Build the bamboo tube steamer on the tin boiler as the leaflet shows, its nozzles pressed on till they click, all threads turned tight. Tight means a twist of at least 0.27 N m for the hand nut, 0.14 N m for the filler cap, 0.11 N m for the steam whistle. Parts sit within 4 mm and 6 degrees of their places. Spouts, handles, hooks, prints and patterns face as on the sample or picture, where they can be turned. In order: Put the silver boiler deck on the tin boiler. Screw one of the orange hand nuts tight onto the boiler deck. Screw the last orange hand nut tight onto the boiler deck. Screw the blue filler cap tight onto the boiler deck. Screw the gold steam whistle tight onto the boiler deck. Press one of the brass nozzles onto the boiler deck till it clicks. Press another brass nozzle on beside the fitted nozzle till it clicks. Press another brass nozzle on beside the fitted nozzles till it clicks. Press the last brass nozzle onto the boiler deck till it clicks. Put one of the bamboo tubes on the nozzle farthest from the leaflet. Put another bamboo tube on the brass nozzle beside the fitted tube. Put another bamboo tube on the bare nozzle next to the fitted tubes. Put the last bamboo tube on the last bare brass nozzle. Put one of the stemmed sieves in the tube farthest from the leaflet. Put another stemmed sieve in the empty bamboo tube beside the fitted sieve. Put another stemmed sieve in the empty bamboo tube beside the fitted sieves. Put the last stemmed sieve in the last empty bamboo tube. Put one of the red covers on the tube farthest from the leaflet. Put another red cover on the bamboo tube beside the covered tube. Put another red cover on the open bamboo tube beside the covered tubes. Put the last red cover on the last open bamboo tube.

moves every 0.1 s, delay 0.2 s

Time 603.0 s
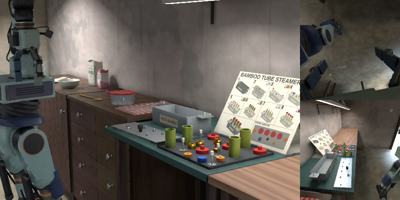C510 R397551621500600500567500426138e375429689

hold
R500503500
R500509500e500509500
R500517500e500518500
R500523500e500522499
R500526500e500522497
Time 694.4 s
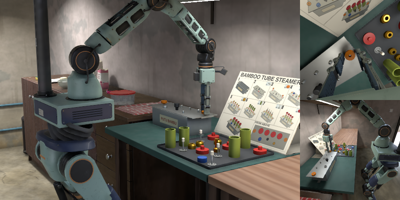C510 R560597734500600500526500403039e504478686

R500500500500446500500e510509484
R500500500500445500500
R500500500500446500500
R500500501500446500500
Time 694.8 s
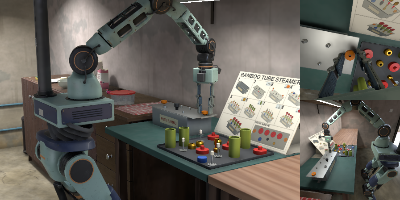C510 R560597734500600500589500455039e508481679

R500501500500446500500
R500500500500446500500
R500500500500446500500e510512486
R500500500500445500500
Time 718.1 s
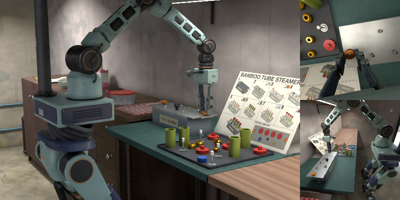C510 R560598735500600500440500580030e492478709

hold
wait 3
R500500500500501501510
R500500500500501501509
hold
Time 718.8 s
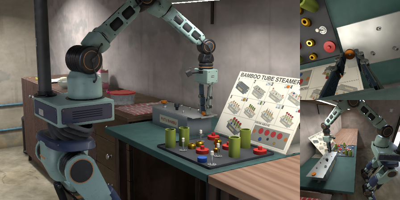C510 R560598735500600500446500584029e491478710

R500500500
R500500500500498499500
R500500500500494499500
R500500500500494500500
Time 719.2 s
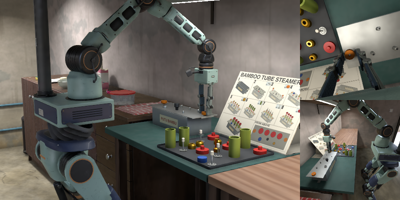C510 R560598735499600500446499584039e492478710

hold
hold
hold
R500500500500500500485
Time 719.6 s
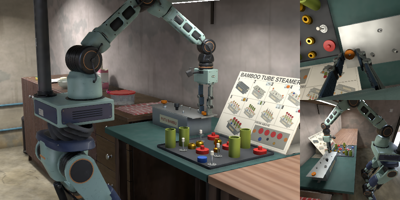C510 R560598735500600500441500581039e492478710

hold
hold
hold
hold
hold
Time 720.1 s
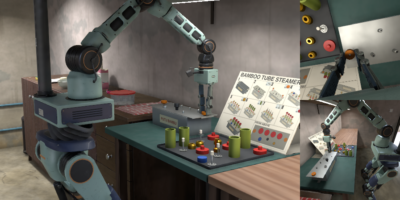C510 R560598735500600500441500581030e492478710

R500500501500502500500
R500500501500506500500
R500500501500507500500
hold
hold
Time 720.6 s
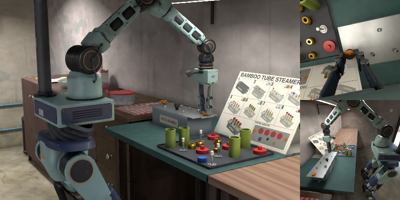C510 R560598735500600500443500583030e491478710

R499499500500501500511
R499498500
R500499500500501500500
hold
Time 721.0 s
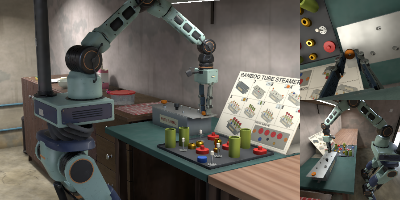C510 R560598735500600500446500584033e491478710

hold
hold
hold
hold
R500487499500499500500
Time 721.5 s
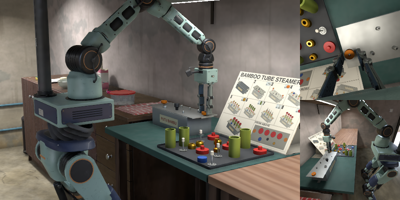C510 R560598735500600500446500584041e491478710

R499475496500498500500
R498472487500495500500
R497479475500490500500
R495490461500480500500
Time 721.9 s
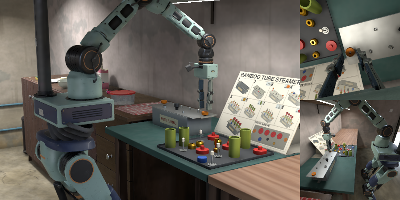C510 R560591734500600500444500583041e489475709

R492500452500470500500
R492507448500461500500
R493511447499455501500
R493512446499451501500
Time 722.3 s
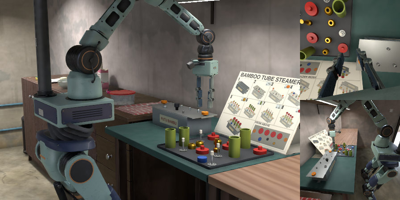C510 R557588715500600500419500558041e487467699

R493512448500451500500
R492512447500450500500
R492511448500451500500
R492512447500450500500
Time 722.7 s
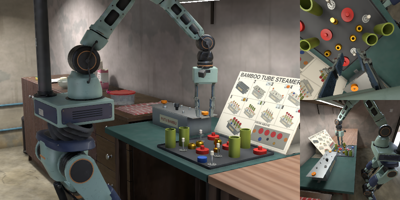C510 R554593692500600500401500489041e489463684

R492512448500451500500
R492512448500451500500e503502458
R492512447500452500500e502504456
R492512447500457500500
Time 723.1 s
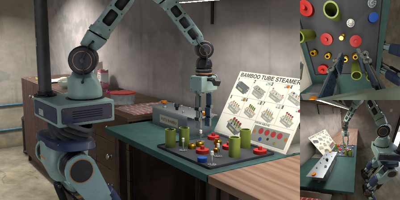C510 R551598668500600500436500423041e491462668

R493512447500462500500
R493515452499473500500
R494519460499483500500
R497519475500491500500
